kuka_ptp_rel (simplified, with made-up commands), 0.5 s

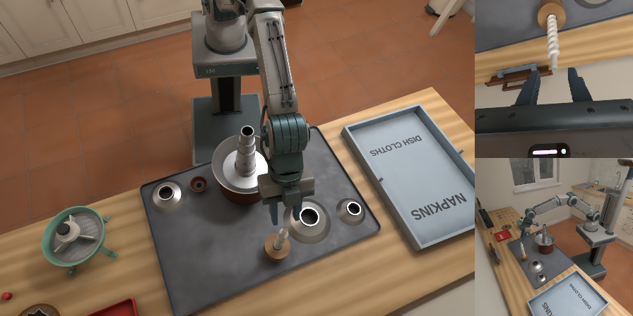R joints -10 49 -9 57 9 50 -5, 807 83 257, 42 5 -91, -12 99 0, 40. Torso joints 523. Camera 1014 -48 929, -48 5 -88, 9 100 0

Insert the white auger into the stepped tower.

PTP_REL {A1 0.08, A2 1.16, A3 0.08, A4 -0.81, A5 0.06, A6 -0.63, A7 0.05}
